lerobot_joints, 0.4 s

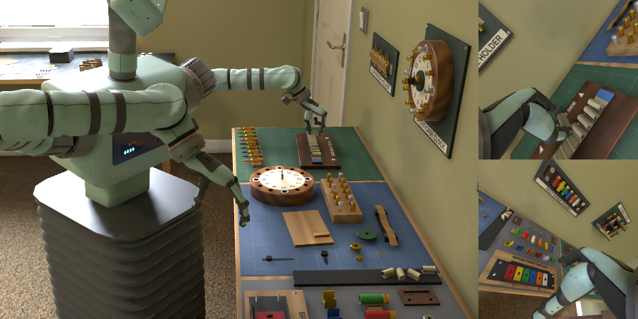R joints 117 76 -91 127 -125 77 -129, 468 -148 276, 1 0 -100, 99 17 1, 81, tips 13 -10 103, 18 89 104, 3 90 105. L joints -48 49 57 100 98 -66 8, 168 682 88, 1 -1 -100, -89 -45 0, 9, tips 12 -22 105, 13 -52 106, 5 -37 56. Torso joints 224. Base. Camera 1002 -752 753, -57 70 -42, 78 63 -1
{"right_j1.pos": 117.5, "right_j2.pos": 76.0, "right_j3.pos": -90.5, "right_j4.pos": 126.9, "right_j5.pos": -124.7, "right_j6.pos": 77.3, "right_j7.pos": -129.3, "right_grip.pos": 100, "right_thumb_x.pos": 12.6, "right_thumb_y.pos": -10.3, "right_thumb_z.pos": 103.3, "right_index_x.pos": 17.8, "right_index_y.pos": 89.0, "right_index_z.pos": 104.3, "right_middle_x.pos": 3.4, "right_middle_y.pos": 89.6, "right_middle_z.pos": 105.3, "left_j1.pos": -48.0, "left_j2.pos": 49.4, "left_j3.pos": 56.6, "left_j4.pos": 100.1, "left_j5.pos": 98.4, "left_j6.pos": -65.9, "left_j7.pos": 7.9, "left_grip.pos": 11, "left_thumb_x.pos": 12.5, "left_thumb_y.pos": -22.3, "left_thumb_z.pos": 104.6, "left_index_x.pos": 13.1, "left_index_y.pos": -51.5, "left_index_z.pos": 105.6, "left_middle_x.pos": 5.2, "left_middle_y.pos": -36.6, "left_middle_z.pos": 56.1, "t1.pos": 224.1, "forward.pos": 0.0, "left.pos": 0.0, "turn_left.pos": 0.0}

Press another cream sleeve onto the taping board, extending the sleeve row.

{"right_j1.pos": 117.7, "right_j2.pos": 76.1, "right_j3.pos": -90.4, "right_j4.pos": 126.9, "right_j5.pos": -124.5, "right_j6.pos": 77.5, "right_j7.pos": -129.5, "right_grip.pos": 100, "right_thumb_x.pos": 12.6, "right_thumb_y.pos": -10.3, "right_thumb_z.pos": 103.3, "right_index_x.pos": 17.8, "right_index_y.pos": 89.0, "right_index_z.pos": 104.3, "right_middle_x.pos": 3.4, "right_middle_y.pos": 89.6, "right_middle_z.pos": 105.3, "left_j1.pos": -45.4, "left_j2.pos": 46.8, "left_j3.pos": 52.6, "left_j4.pos": 97.1, "left_j5.pos": 87.6, "left_j6.pos": -61.3, "left_j7.pos": 14.9, "left_grip.pos": 0, "left_thumb_x.pos": 13.7, "left_thumb_y.pos": -29.7, "left_thumb_z.pos": 102.9, "left_index_x.pos": 13.9, "left_index_y.pos": -45.5, "left_index_z.pos": 104.1, "left_middle_x.pos": 5.2, "left_middle_y.pos": -36.5, "left_middle_z.pos": 56.7, "t1.pos": 222.7, "forward.pos": -0.1, "left.pos": 0.1, "turn_left.pos": 0.0}
